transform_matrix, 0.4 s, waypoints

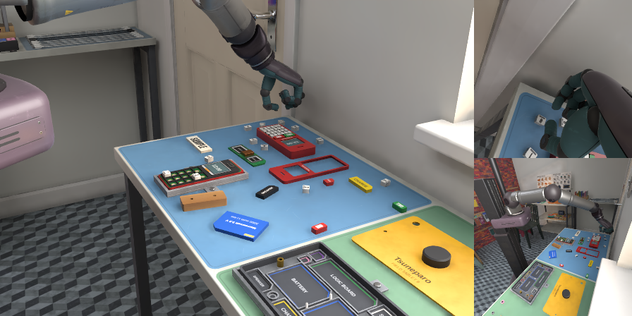R 774 -78 33, 0 0 -100, 77 -64 0, 7, tips 17 31 107, 18 62 108, 7 43 74, -10 40 66, -22 39 60. Base. Camera -260 -647 450, 76 51 -41, 56 -83 0
matrix: 0.639 0.769 -0.003 0.774 0.769 -0.639 0.003 -0.078 0.000 -0.004 -1.000 0.033; gripper: 0.007; thumb: 0.017 0.031 0.107; index: 0.018 0.062 0.108; middle: 0.007 0.043 0.074; ring: -0.010 0.040 0.066; little: -0.022 0.039 0.060
base: 0.000 0.000 0.000

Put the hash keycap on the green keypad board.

matrix: 0.646 0.764 -0.002 0.775 0.764 -0.646 0.002 -0.079 0.000 -0.003 -1.000 0.002; gripper: 0.006; ring: -0.010 0.040 0.065; little: -0.021 0.039 0.059
